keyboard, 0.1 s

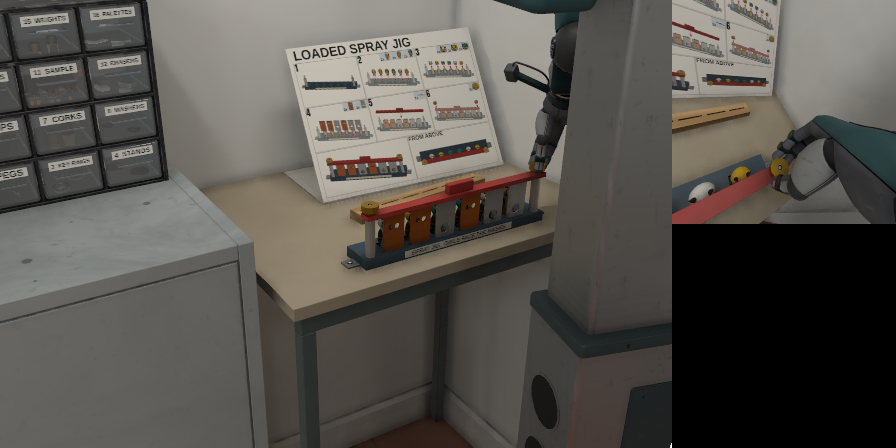R 336 444 1197, -25 97 -5, 43 16 89, 17, tips 7 31 123, 24 61 125, 6 64 124. Base. Camera 551, -1 42 91, 100 2 0

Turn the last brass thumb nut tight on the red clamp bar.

> thumb -4 -7 1 index 0 4 1 middle 0 4 1
